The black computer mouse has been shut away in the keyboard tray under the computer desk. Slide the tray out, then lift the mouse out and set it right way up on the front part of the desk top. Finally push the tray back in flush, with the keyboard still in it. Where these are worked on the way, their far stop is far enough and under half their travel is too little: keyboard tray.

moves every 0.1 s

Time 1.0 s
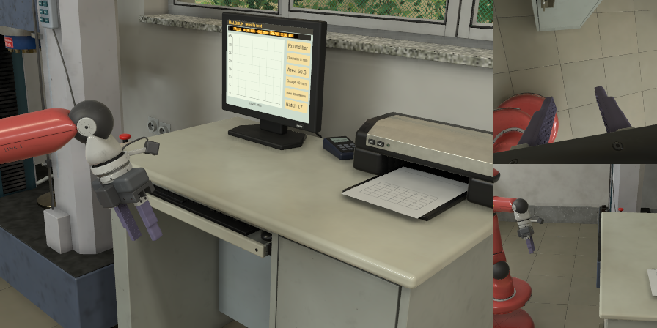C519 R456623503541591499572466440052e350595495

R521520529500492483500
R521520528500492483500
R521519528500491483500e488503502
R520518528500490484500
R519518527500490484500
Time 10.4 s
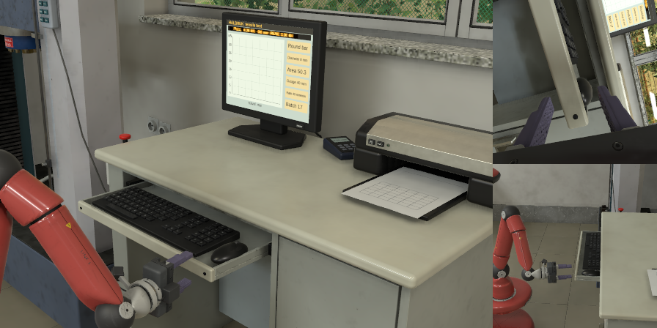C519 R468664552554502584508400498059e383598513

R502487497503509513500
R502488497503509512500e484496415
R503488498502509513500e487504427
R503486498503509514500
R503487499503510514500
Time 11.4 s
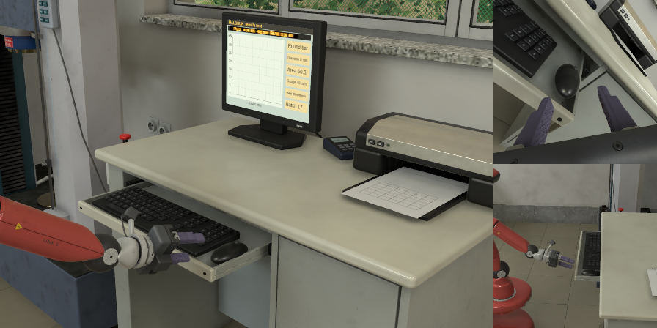C519 R473652552573528563553420473059e367597469

R508494504504509515500
R507495505504509515500
R507496504504510514500
R508497505504510514500
R509497506504509515500
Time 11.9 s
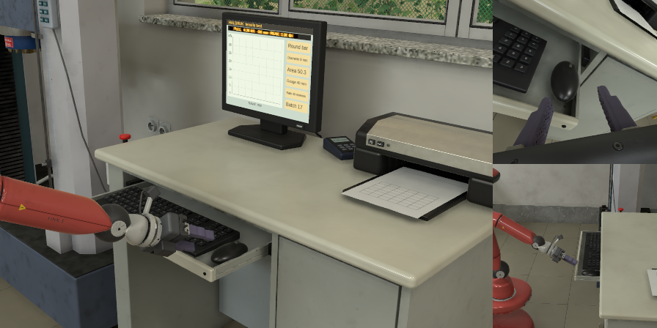C519 R477650555573544552567440457059e366595477

R508497506504508516500
R508498505504508515500
R508499506504508515500
R508500507504507516500
R508499506504507516500
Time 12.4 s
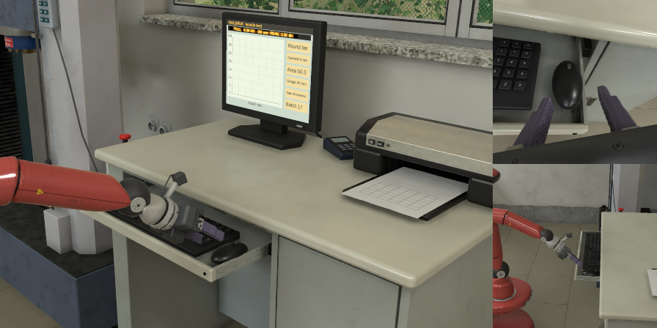C519 R481649558564562546574466442059e371594485

R507499506504507516500
R507500507505506517500
R507500507505506516500
R506500507504505516500
R505500505503504513500
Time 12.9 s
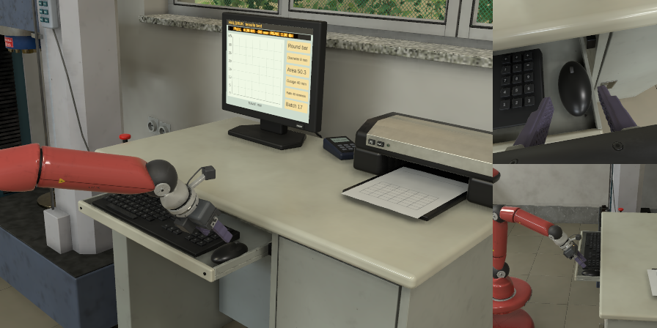C519 R485650563548576545573494432059e377595500

R504500504503503509500
R502500502502502505500
hold
hold
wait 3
R500499498
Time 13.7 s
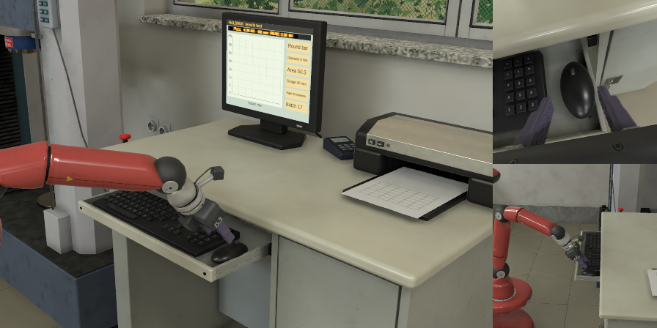C519 R486650564544578545572500431059e379595505

hold
hold
hold
R503505503
R507512507
R511518510
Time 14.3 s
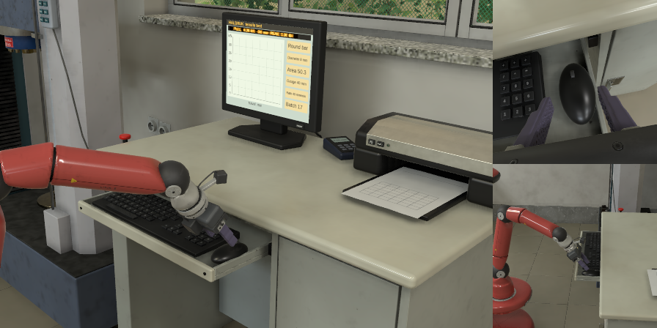C519 R488654566544578545572500431059e381596508

R512519511
R509519508
R504516505
R499509504
R495503505
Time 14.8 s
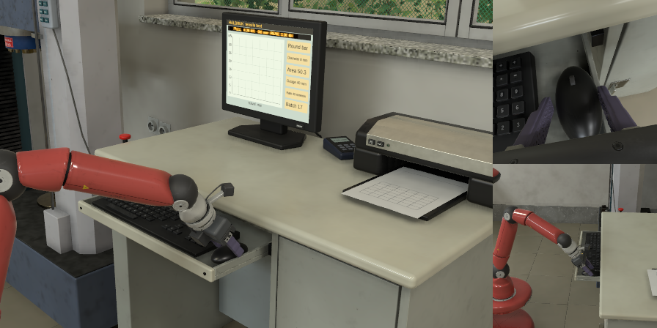C519 R491662570544578545572500430059e385598515

R493500506
R493500506
R496502504
R500504501
R501507501
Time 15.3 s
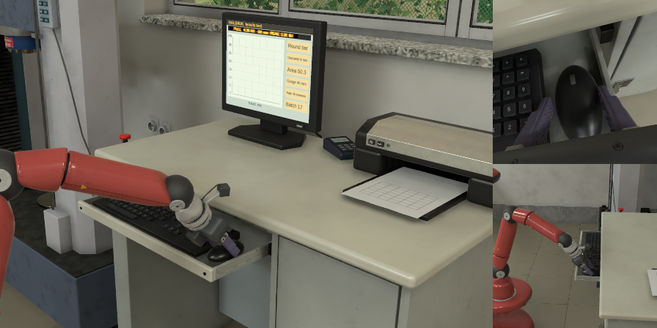C519 R489663572544578545572500430059e384598515

R501507501
R501504500
hold
hold
R500499499500500500460
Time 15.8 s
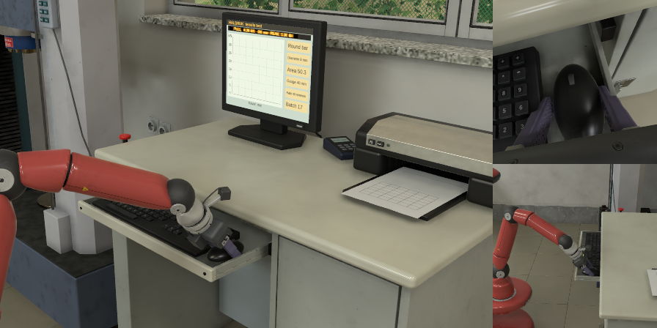C519 R489665573544578545572500431059e385598516

R500499499500500500460
R500499499500500500460
R500499499500500500490
R500499499500500500490
R500499499500500500490
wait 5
R498492498
R497484496
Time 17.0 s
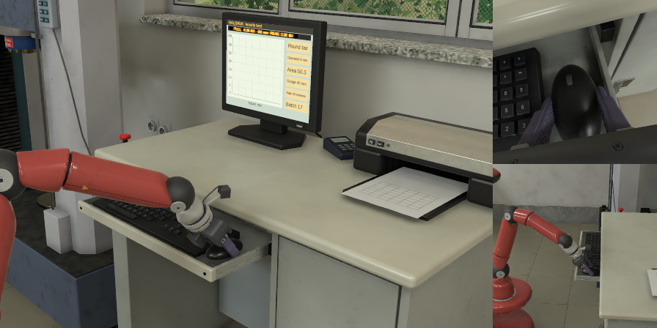C519 R489663572544578545572500431051e384598515

R494473494
R492465492
R491458491
R492453492
R496452499
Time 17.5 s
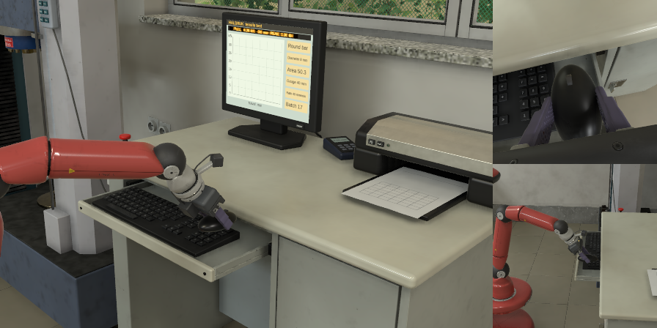C519 R485642569544578545572500431051e380596507

R503455506
R512466517
R520477527
R527490534
R530499537501500500500
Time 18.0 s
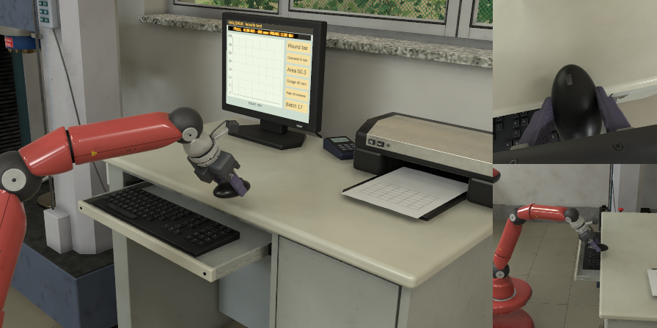C519 R495629582543578545572500431051e389601521

R531502537
R530502537
R527504533
R523508528
R517508519
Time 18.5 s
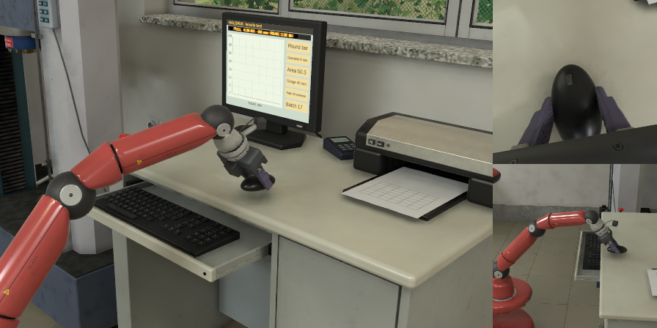C519 R510632601543578545572500430051e410616537

R510507512
R504503505
hold
hold
R500502498
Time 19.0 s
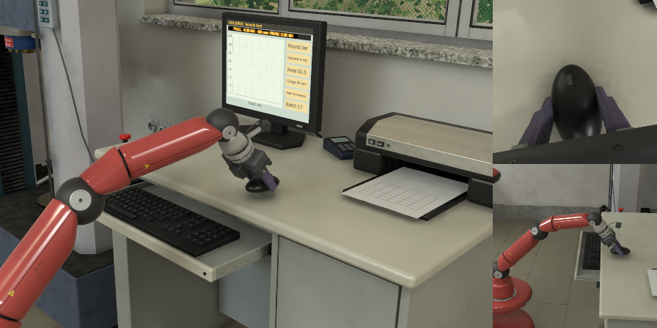C519 R511634603544578545572500431051e414620539

R500505499
R500505499
R499504498
R499502498
R500500499500500500523
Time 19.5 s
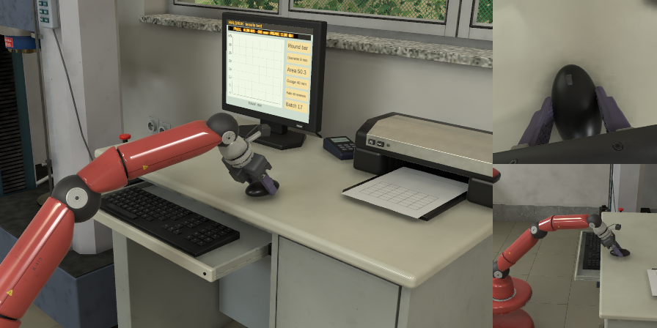C519 R511636603544578545572500431051e412619539

hold
hold
hold
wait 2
R496493495
R491486491
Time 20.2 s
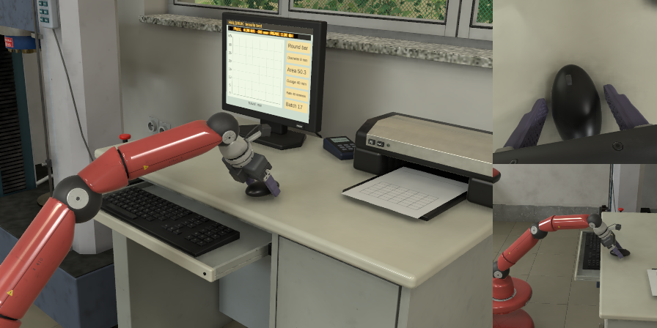C519 R511636602543578545572500431074e412618538

R483480486
R476479482499500501500
R465487478497500503500e469479490
R457500478495500505500
R452508478494500505500
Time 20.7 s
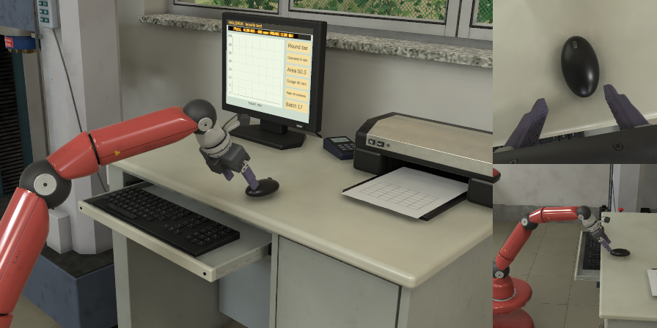C519 R495629593540581542572500431074e396607532

R452511478494500505500
R452514478494500506500
R453518480494500506500
R454521481495500506500
R454523481495500505500
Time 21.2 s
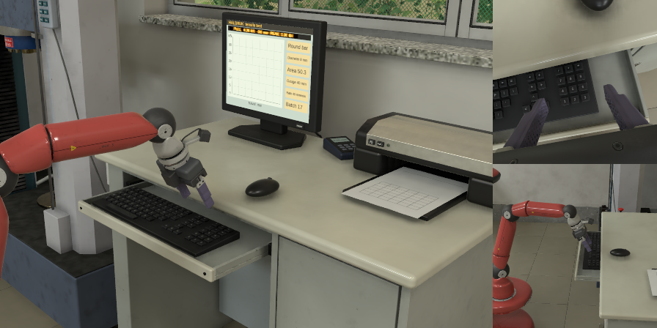C519 R469638582532588534572500431074e378597514

R455524481495500505500
R456525482495500505500
R461529485495500505500
R467533488495500505500
R480538494496500504500
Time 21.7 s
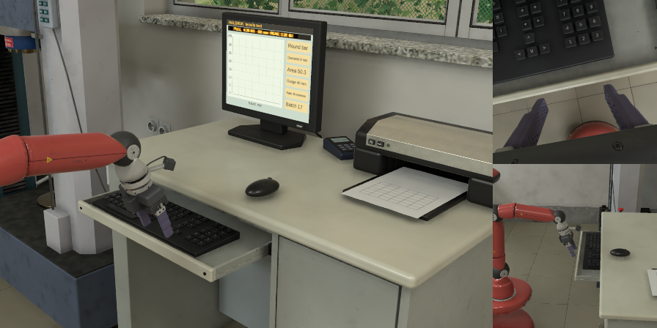C519 R447654573525594525572500431074e374594494

R494538500497500503500
R501531502
R502520501499500501500
R501509500
hold
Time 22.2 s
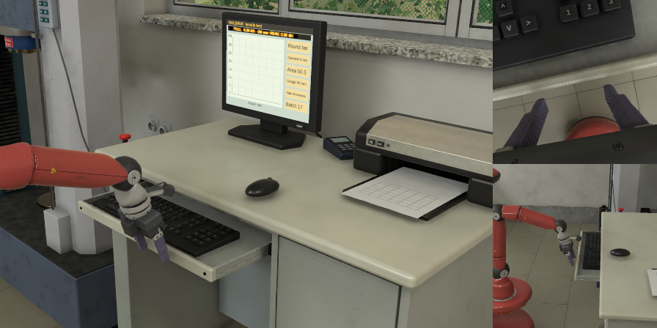C519 R446668574522595522572500431074e374594499

hold
hold
R503499502
R506499506
R508499508
R510499510502500499500
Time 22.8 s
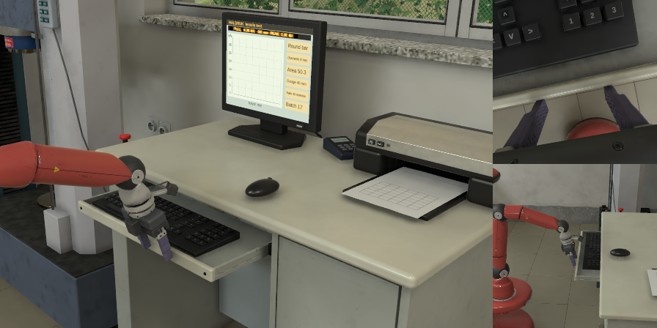C519 R448668576521595522572500431074e374595504

R517499516506500495500
R523500522509500491500
R528500528512500488500
R530500531514500487500
R531500532514500487500e502504522
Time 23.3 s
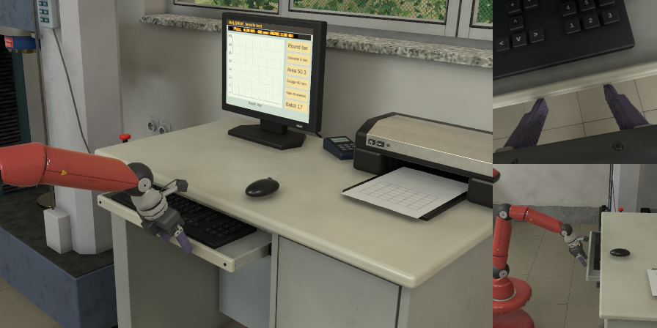C519 R460669589536585538572500431075e376596511

R530500530513500487500
R526500526511500489500
R522500521508500492500
R517499516505500495500
R513499512
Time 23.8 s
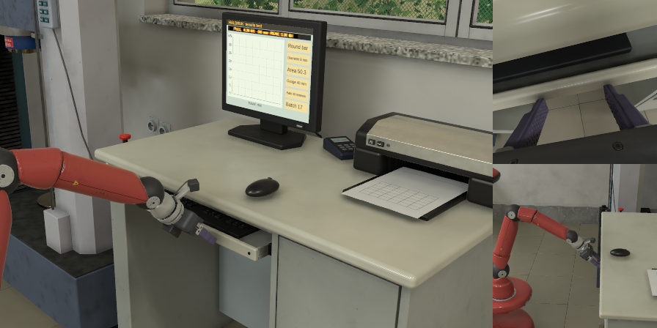C519 R473669603550570552572500431074e380599522

R509499508
R506499505
R504499503
hold
R502499501
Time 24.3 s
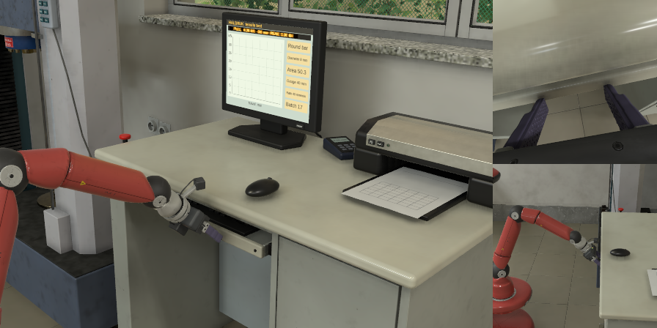C519 R476669606550569552572500431074e382600525

R502499501
R502499501
hold
R501499500
R502499501
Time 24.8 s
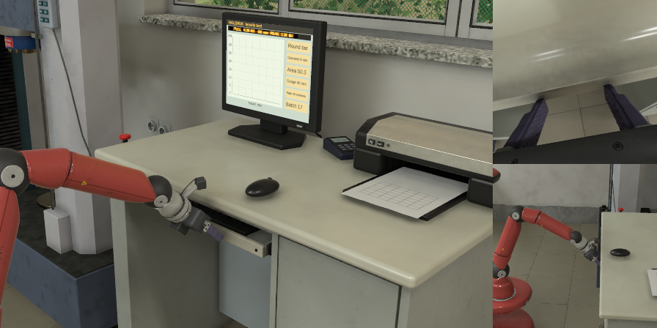C519 R477669607550569552572500431074e382601526

R502499501
R502499501
hold
hold
R497498496500500500536
R491496490
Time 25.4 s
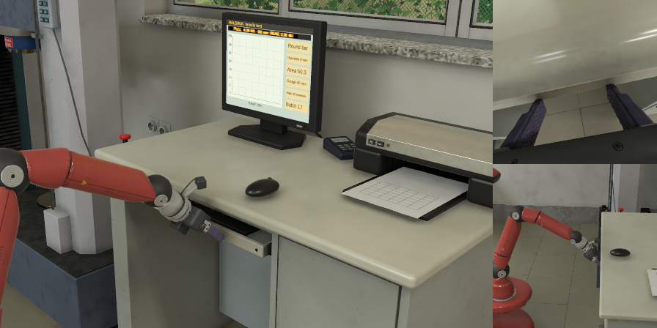C519 R476669606550570552572500430087e382601525

R481492479
R474487472
R471486469
R473488471
R480490478
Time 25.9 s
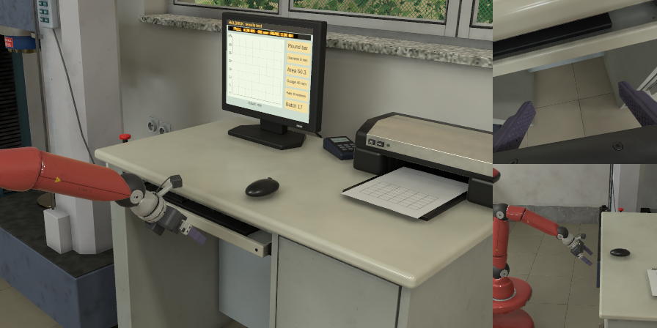C519 R463663592550569552572500431110e374595506

R487493485
R493497492
hold
hold
hold
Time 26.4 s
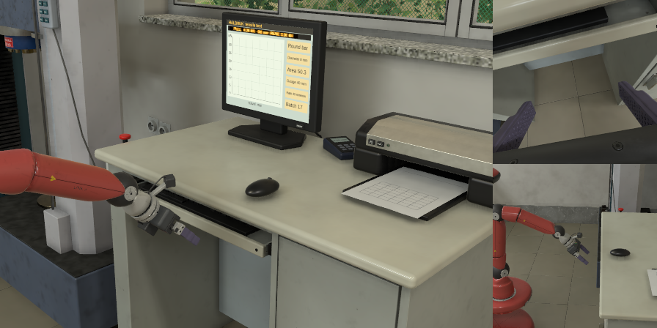C519 R460662589550570552572500431110e374594498

hold
hold
hold
hold
hold
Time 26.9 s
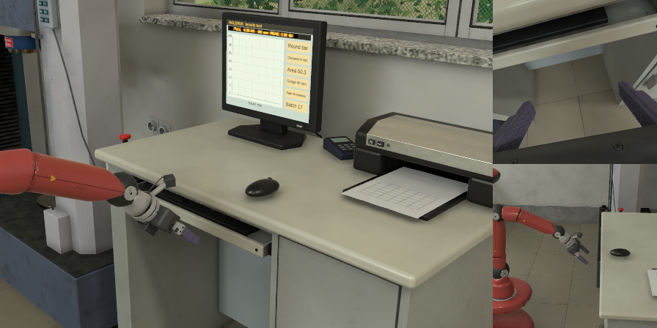C519 R460662589550570552572500431110e374594498

done
